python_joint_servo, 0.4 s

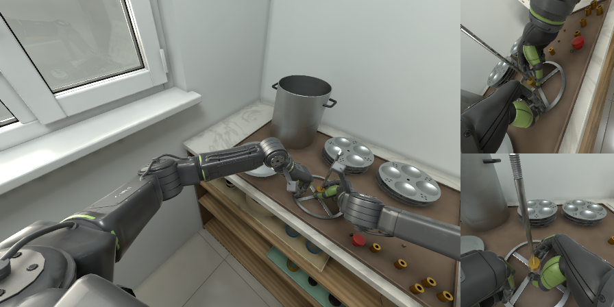R joints 80 36 -108 100 -157 55 -36, 578 -94 905, 32 53 -79, 82 -57 -5, 37, tips 14 21 124, 24 73 125, 7 73 125, -10 40 64, -21 39 58. L joints 60 19 -68 79 61 -57 -3, 548 -14 890, 1 0 -100, -57 82 -1, 0, tips 13 -45 122, 24 -46 122, 6 -53 125, -10 -43 56, -22 -42 51. Torso joints 464. Base. Camera 100 32 1438, 67 29 -68, 40 -92 0
right.servo_j([1.398, 0.625, -1.888, 1.751, -2.740, 0.968, -0.625])
right.gripper.move(0.037)
right.move_thumb(0.014, 0.021, 0.124)
right.move_index(0.024, 0.073, 0.125)
right.move_middle(0.007, 0.073, 0.125)
right.move_ring(-0.010, 0.040, 0.064)
right.move_little(-0.021, 0.039, 0.058)
left.servo_j([1.040, 0.336, -1.189, 1.384, 1.064, -0.988, -0.049])
left.gripper.move(0.000)
left.move_thumb(0.013, -0.045, 0.122)
left.move_index(0.024, -0.046, 0.122)
left.move_middle(0.006, -0.053, 0.125)
left.move_ring(-0.010, -0.043, 0.056)
left.move_little(-0.022, -0.042, 0.051)
torso.move(0.464)
base.move(0.000, 0.000, 0.000)

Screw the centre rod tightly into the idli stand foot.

right.servo_j([1.430, 0.668, -1.923, 1.716, -2.703, 0.757, -0.770])
right.gripper.move(0.036)
right.move_thumb(0.015, 0.021, 0.124)
right.move_middle(0.007, 0.072, 0.125)
right.move_ring(-0.010, 0.040, 0.066)
right.move_little(-0.021, 0.039, 0.059)
left.servo_j([1.035, 0.335, -1.192, 1.380, 1.060, -0.987, -0.047])
left.move_thumb(0.020, -0.073, 0.105)
left.move_index(0.020, -0.037, 0.117)
left.move_middle(0.004, -0.037, 0.115)
